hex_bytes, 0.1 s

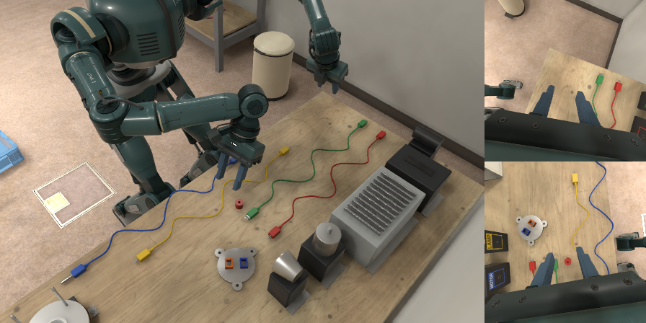R -15 736 584, -24 92 -31, -77 1 63, 42. L 281 737 956, 25 92 31, 78 0 -62, 42. Base. Camera 1653, 2 75 66, 100 -2 0

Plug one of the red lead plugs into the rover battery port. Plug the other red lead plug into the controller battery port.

8008008008008008009D68008008008008008009EC9228C57CB
